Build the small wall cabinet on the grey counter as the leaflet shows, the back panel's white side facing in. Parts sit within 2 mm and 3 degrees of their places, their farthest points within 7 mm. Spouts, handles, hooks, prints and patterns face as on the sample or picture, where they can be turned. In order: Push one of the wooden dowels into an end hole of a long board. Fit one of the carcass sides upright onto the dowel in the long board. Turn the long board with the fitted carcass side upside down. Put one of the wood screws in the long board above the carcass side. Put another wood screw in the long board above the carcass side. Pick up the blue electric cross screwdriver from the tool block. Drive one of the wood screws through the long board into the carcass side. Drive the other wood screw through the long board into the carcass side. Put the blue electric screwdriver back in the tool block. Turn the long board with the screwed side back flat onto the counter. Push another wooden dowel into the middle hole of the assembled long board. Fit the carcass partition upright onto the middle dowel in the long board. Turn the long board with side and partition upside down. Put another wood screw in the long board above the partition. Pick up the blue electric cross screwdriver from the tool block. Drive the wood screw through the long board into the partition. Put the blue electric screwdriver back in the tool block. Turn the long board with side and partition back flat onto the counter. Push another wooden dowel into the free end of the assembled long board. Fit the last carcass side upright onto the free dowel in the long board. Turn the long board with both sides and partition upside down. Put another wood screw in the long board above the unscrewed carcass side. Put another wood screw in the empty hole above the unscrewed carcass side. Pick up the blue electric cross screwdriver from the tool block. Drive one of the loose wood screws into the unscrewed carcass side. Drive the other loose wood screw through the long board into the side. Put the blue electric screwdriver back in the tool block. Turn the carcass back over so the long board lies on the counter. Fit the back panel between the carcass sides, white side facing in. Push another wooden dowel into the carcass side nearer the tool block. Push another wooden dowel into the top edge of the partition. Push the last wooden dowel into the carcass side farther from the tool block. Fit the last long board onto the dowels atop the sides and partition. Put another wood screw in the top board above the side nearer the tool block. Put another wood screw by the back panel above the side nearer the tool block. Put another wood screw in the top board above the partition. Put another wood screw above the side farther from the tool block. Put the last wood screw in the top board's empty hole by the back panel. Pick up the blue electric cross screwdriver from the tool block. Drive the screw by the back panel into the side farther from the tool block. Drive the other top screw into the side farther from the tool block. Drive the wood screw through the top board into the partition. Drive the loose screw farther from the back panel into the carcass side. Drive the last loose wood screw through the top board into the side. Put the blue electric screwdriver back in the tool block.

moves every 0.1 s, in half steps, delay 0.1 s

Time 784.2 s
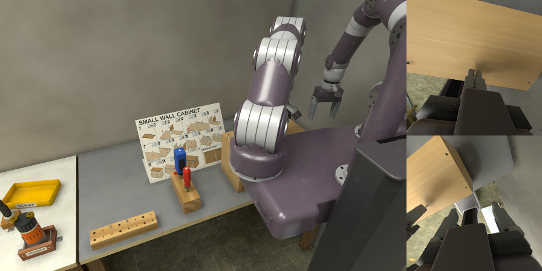C535 R619635476500600500600500507080e620522436 L574655470500600500593500537006e556543430

L498512499
L500512498
L500506498
hold
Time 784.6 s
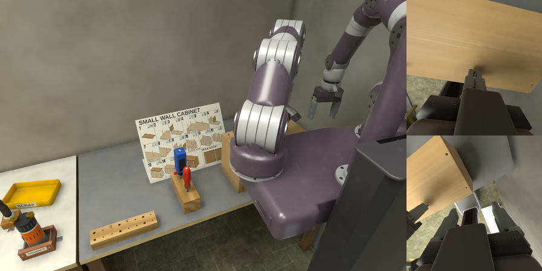C535 R619635476500600500600500507080e620522436 L573658470500600499593500537006e557545431

hold
L500498498500500500514
hold
hold
